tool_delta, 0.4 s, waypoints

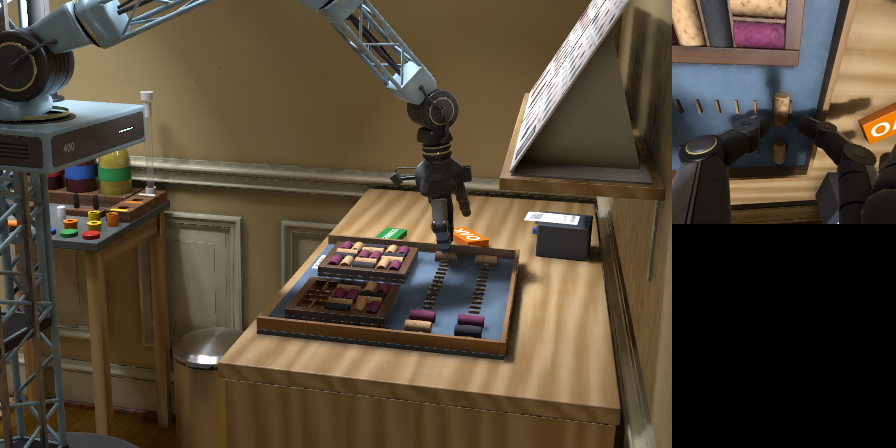R 239 553 1847, 15 99 5, 23 -8 97, 28, tips 0 -27 176, 30 124 157, 0 25 178, -30 125 157. Camera 616, 0 27 96, 100 -1 0

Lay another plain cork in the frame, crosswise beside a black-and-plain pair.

R504498525500500500500t500501500i500500500m500498500r500500500
